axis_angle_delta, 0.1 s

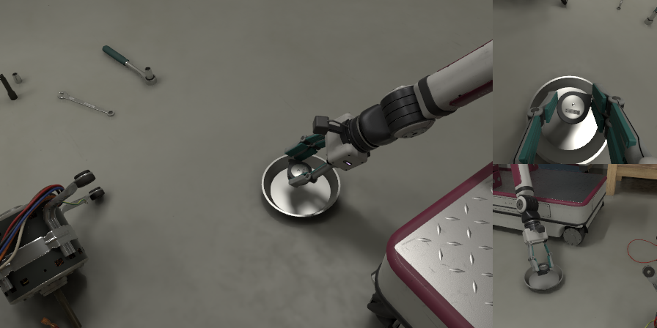R 315 -524 81, 47 -50 -73, -63 -77 13, 51. Camera 703 -84 847, -32 -52 -79, -82 57 -5

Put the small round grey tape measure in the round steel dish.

position: 0.0 0.0 -0.3; gripper: 4.2
